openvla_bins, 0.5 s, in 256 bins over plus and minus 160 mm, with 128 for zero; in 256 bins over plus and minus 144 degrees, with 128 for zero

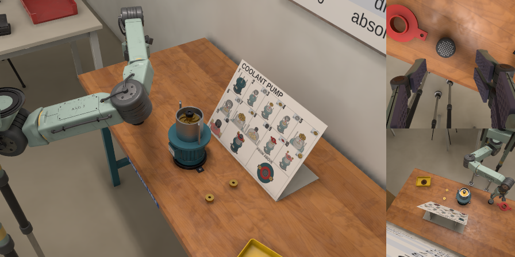R -198 -183 1467, 0 73 68, 83 38 -41, 66. Base. Camera 1809, 0 -73 -68

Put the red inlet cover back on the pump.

76 120 200 128 99 101 140 128 128 128
